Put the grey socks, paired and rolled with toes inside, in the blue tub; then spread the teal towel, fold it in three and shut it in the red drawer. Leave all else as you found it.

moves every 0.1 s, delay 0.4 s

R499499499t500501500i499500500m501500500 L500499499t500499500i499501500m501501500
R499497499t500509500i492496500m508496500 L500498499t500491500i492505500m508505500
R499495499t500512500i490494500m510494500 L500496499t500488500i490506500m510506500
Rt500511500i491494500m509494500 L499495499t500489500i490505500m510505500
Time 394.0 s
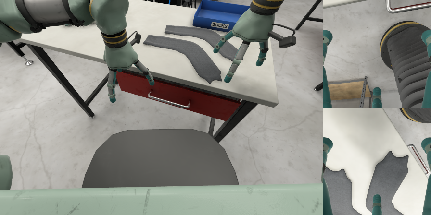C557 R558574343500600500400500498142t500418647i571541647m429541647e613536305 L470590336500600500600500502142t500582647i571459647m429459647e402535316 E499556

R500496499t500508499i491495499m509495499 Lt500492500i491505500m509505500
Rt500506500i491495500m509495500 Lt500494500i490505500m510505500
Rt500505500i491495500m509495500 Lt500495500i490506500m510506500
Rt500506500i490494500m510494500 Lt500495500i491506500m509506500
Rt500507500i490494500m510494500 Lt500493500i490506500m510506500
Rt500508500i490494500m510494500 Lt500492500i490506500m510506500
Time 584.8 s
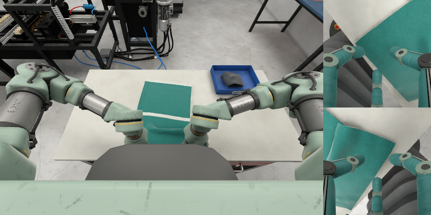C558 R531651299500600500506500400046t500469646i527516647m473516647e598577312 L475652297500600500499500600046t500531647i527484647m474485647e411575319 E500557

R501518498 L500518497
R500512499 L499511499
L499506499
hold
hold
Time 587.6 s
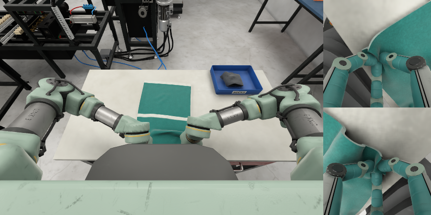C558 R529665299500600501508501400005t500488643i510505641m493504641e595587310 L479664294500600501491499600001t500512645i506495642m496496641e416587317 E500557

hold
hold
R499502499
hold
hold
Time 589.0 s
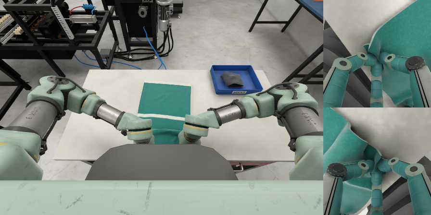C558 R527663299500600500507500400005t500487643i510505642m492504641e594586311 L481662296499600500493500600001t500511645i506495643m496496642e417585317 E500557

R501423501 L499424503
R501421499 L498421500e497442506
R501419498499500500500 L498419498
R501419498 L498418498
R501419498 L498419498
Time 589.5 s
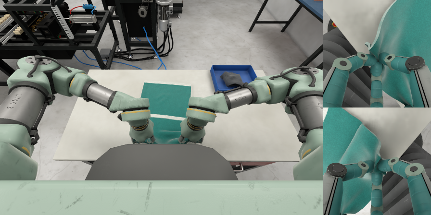C558 R527641302500600500501500400005t500487643i510504642m493504641e595573315 L481641302501600500499500600001t500511645i506495643m496496642e415569322 E500557

R501419498 L498419498
R501421498 L498421498
R501425498 L499426498
R501439498 L499439498
R501454498 L499455498
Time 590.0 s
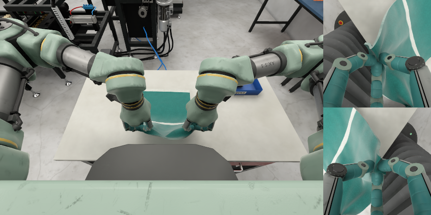C558 R528610302499600500500500400005t500487643i510504642m493504641e596552317 L480610303500600499500501600001t500511645i506495643m496496642e413547323 E500557

R500473499 L499473498
L500486499
hold
R500498499
hold
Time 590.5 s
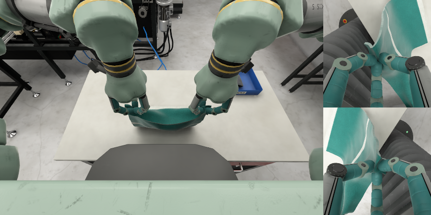C558 R528583302500600499500499400005t500487643i510504642m493504641e596533316 L480583303500600499500501600001t500511645i506495643m496496642e412528320 E500557

hold
hold
hold
hold
hold
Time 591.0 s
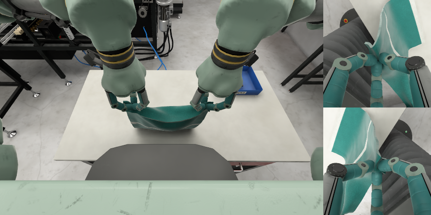C558 R528580302500600499500499400005t500487643i510504642m493504641e596531315 L480580303500600499500501600001t500511645i506495643m496496642e412526319 E500557

hold
hold
hold
hold
hold
R499500499 L499500499
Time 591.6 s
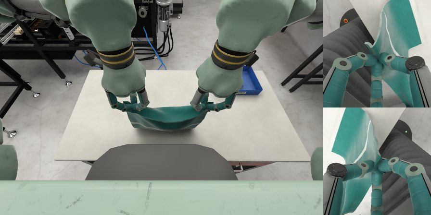C558 R528580302500600499500499400005t500487643i510504642m493504641e596531315 L480580303500600499500501600001t500511645i506495643m496496642e412526319 E500557

R499504505 L499504505
R499510512 L499511512501500500500
R498520525501501500500 L498521525
R498530536 L497530536
R497538546 L496539546501500500500
R498544551 L497545551
R499548552 L497549552
R500552552 L498552552
R500554552 L499554552
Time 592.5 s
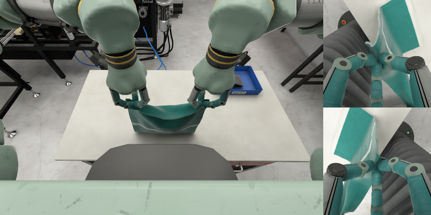C558 R528585309500600499500499400005t500487643i510504642m493504641e597535316 L479585309500600499500501600001t500511645i506495643m496496642e410529319 E500557

R500555552502500500500 L499555552
R500556552 L499556552
R500556551 L499555551
R500553547 L499553547
R500549541 L500549540
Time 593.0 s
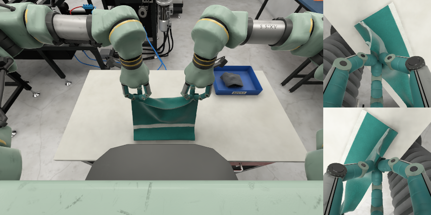C558 R527605330500600499500499400005t500487643i510504642m493504641e596546317 L479605330500600499500501600001t500511645i506495643m496496642e409541321 E500557

R500541525 L500542524
R500534506501500500500 L500534506
R500530483 L500530484
R501529465 L499529465
R501530451 L498530451501500500500
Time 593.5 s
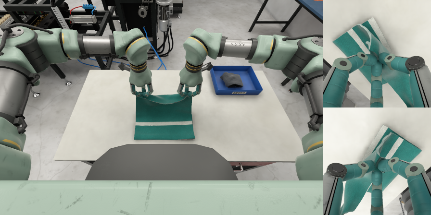C558 R527627350500600500500500400005t500487643i510504642m493504641e590558319 L478627350500600499500501600001t500511645i506495643m496496642e415554323 E500557

R501531444 L498530444
R501530441 L498530441
R501528441 L498529441
R501525442 L499526442
R501523445 L499523445
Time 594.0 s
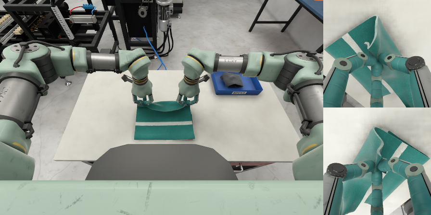C558 R528641345500600500500500400005t500487643i510504642m493504641e591567318 L478641345500600500500500600001t500511645i506495643m496496642e414564322 E500557

R500521454 L499521454
R500520465 L499519465
R500518480 L499518480
R500517492 L500517492
R500514499 L500514499
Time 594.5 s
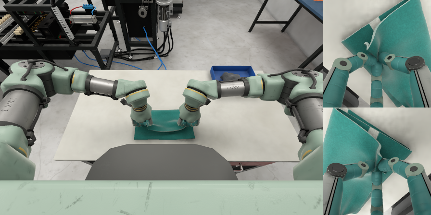C558 R528653322500600501500501400005t500487643i510504642m493504641e596577313 L477653322500600501500499600001t500511645i506495643m496496642e410574319 E500557

R500510502 L500510501
L500505501
hold
hold
hold
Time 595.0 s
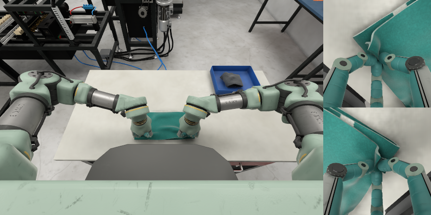C558 R528660314500600500499500400005t500487643i510504642m493504641e596584310 L477661314500600501500499600001t500511645i506495643m496496642e411581317 E500557

R500499499t500518489i476488483 L499499499t500479487
R501499499t500510494i484493491m512493492 L498499499t500488492i487510489m512508490
R503500499t500494500i502503500m495503501 L497499499t500505499i505499500m493497501
R504500498t500483503i515510504m482511505 L496499498t500518502i519491504m479489505
R505500498t500482503i517512504m480512505 L495499498t500519502i522489504m476487505
R505499498i516510504m483510504 L495499498t500515502i518490504
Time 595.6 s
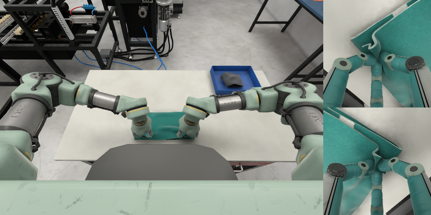C558 R528662315500600500500500400005t500487643i510504642m493504641e596584310 L477662315500600501500499600001t500511645i506495643m496496642e411581316 E500557

R505499498t500495501i507504502m493504501 L495499499t500506501i508495501m492495501
R505499498 L495499499t500501500m498499500
R506498498 L494498499499500500500
R506495498e504493502 L494495498
R505485498e505488504 L494485498e494489502
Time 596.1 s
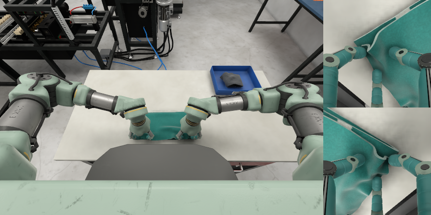C558 R530662314500600500500500400046t500469647i527516646m473515647e597584309 L476662315500600501500499600045t500531646i526485646m474485646e409581316 E500557

R505474498 L495474498i500501500e494481505
R505461498 L495461497
R504454497t500501500 L496454497
R503456497 L496456497
R502465497 L497465497
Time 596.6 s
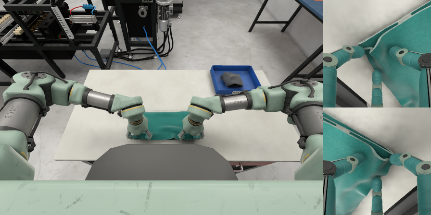C558 R532659314500600500500500400047t500468647i527516647m473516647e599582309 L473659314500600500500500600047t500531646i527484646m473484646e407579315 E500557

R502478498 L498478498
hold
R500495499
L500498499
hold
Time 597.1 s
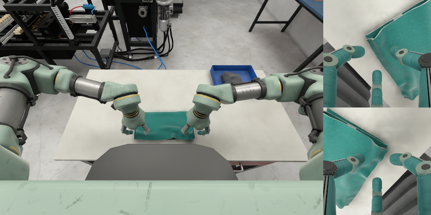C558 R534645313500600501499501400047t500469647i527516647m473516647e602572311 L472644314500600500500500600046t500531646i527485646m473484646e404568317 E500557

hold
B497499500
B490496500
B479492501
B468487501
B458483501
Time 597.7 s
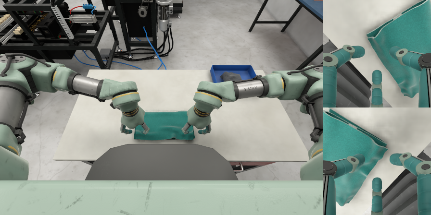C558 R534642313500600500499500400046t500469647i527516647m473516647e603570311 L472642314500600500500500600046t500531646i527485646m473484646e404567317 E500557

B450479501
B443477501
B439475502
B438475502
B439475501
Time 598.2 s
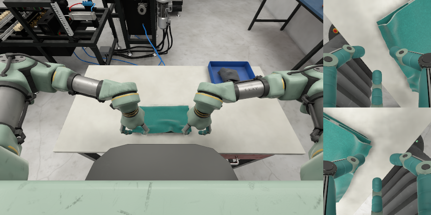C558 R534642312500600500500500400046t500469647i527516647m473516647e605570306 L472642312500600499500501600046t500531646i527485646m473484646e406567312 E500557

B442476501
B447478501
B453481501
B461485501
B472489501
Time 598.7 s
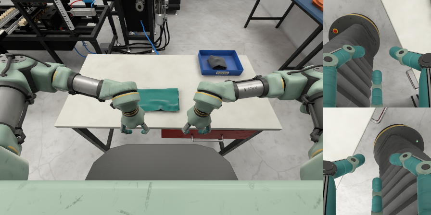C558 R534642313500600500499500400046t500469647i527516647m473516647e604570308 L472642314500600500500500600046t500531646i527485646m473484646e405567315 E500557

B483493501
hold
hold
hold
hold
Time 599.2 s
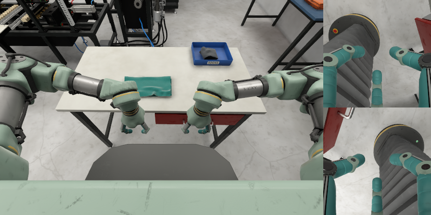C558 R533642315500600501500501400046t500469647i527516647m473516647e602570313 L471642315500600500500500600046t500531646i527485646m473484646e403567320 E500557

hold
hold
hold
hold
hold
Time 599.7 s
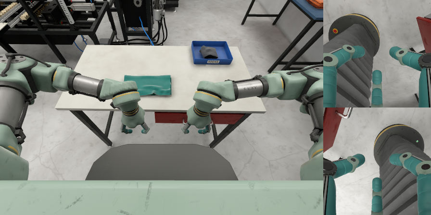C558 R534642313500600500499500400046t500469647i527516647m473516647e603570310 L472642313500600499500501600046t500531646i527485646m473484646e404567316 E500557

hold
hold
hold
R505502500500504502500t500502500i498499500m501499500 L495498505501500500500t500503500i502498500m498499500
R510507503500509505500t500503499i496498499m504498499 L488497514502500500500t500507500i506496500m494497500
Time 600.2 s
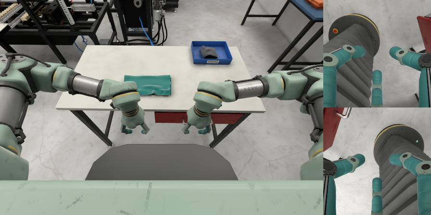C558 R534642314500600500499500400046t500469647i527516647m473516647e603570311 L472642314500600500500500600046t500531646i527485646m473484646e404567318 E500557

R520516508501518509500t500508498i490494497m509495497 L477496528503500500500
R527523512501526513500t500501500i499500500m501500500 L468495541504500500500
R534528515501532516500t500498501 L461495550505500500500
R538531516502536518500i504502501 L458494555506500500500
R540532517502537519500 L458494553506500500500
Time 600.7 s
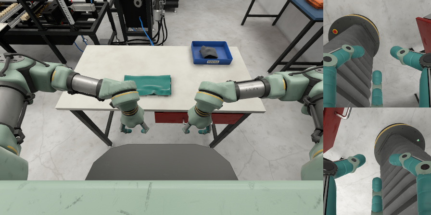C558 R535643314498600500496500400044t500471647i526515647m474515646e605571309 L471642315500600500501500600051t500534646i529483646m471483646e403566317 E500557

R541533517502538519500 L462494547505500500500
R542533517502538519500 L471496535504500500500
R541534517502537519500e522510452 L481497522
R538536518504536520500 L491498511
R533539519506533520500 L496498504
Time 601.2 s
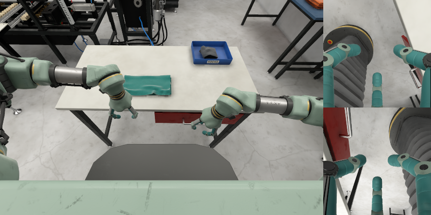C558 R547654320478597506456496410041t500471647i525514646m475515646e622580288 L456640335500600506501494600060t500538646i533481646m467481646e392561311 E500557

R525546519510528520500
R516549519513522519500
R508545516513515515500
R503535512512510511500
R500521508
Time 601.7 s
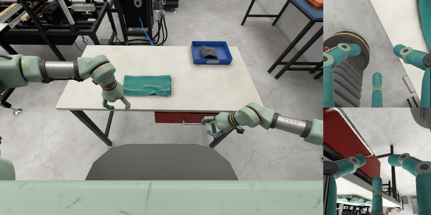C558 R562668328460588525421481442042t500471647i525514646m475515646e631586269 L449640345500600510501490600060t500538646i533481646m467481646e388560309 E500557

R499510503505503503500
hold
R499500499
hold
hold
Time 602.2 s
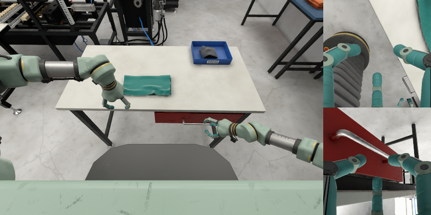C558 R566685335452574547414471457042t500471647i525514646m475515646e627598262 L448639345500600510501490600060t500538646i533481646m467481646e388560309 E500557

R497501502
R494504506
R489509511500499500500
R486514515e485507526
R484517517e481509529
R483520517e479510529
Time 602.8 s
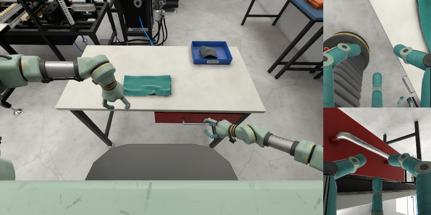C558 R566686336451572549414471457042t500471647i525514646m475515646e626599262 L448639345500600510501490600060t500538646i533481646m467481646e388560309 E500557

R484520516500500500500e477511527
R485520514e478509527
R487516510e481505525
R490512506e485502521
R494506503e490500514
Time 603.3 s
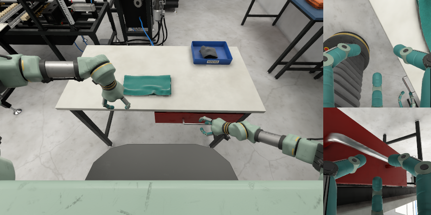C558 R561692342451572548415471457042t500471647i525514646m475515646e621602270 L448639345500600510501490600060t500538646i533481646m467481646e388560309 E500557

Re494500508
hold
Rt500500499
hold
hold
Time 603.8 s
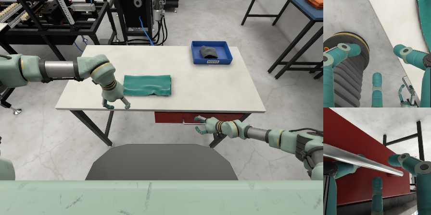C558 R557698346451572548415471456042t500471647i525514646m475515646e614604278 L448639345500600510501490600060t500538646i533481646m467481646e388559309 E500557

Rt500504500i496498500m504498500
hold
Ri496498500m504498500
Rt500504500i496498500m504497500
R499498498t500504500i496498500m504497500
Rt500505500i496498500m504497500
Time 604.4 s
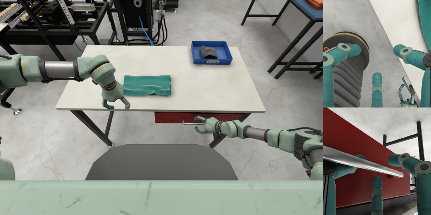C558 R556699347451572548415471457041t500471646i524514646m476514646e614604279 L448640345500600510501490600060t500538646i533481646m467481646e388560309 E500557

Rt500505500i496498500m504498500
Rt500505500i496498500m504498500
Rt500506500i496498500m504498500
Rt500506499i500499500m504498500
Rt500507499m504498500
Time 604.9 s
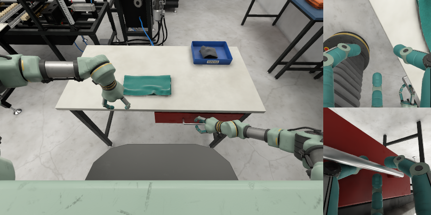C558 R556699347451572548415471456028t500476647i518511646m482510646e614604279 L448639345500600510501490600060t500538646i533481646m467481646e388560309 E500557

Rt500507499i500500499m504497500
Rt500507499m504497500
Rt500507499m504497500
Rt500507499m505498500
Rt500507499i499500500m505498500
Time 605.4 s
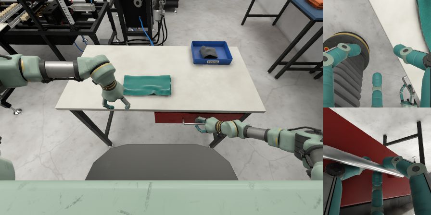C558 R557699347451572548415471456020t500481647i517509647m487508647e614604279 L448639345500600510501490600060t500538646i533481646m467481646e388560309 E500557

Rt500508499m505497500
Rt500508499i499500500
Rt500508498
Rt500508495i492495496m508496495
Rt500517489i479488488m519489485
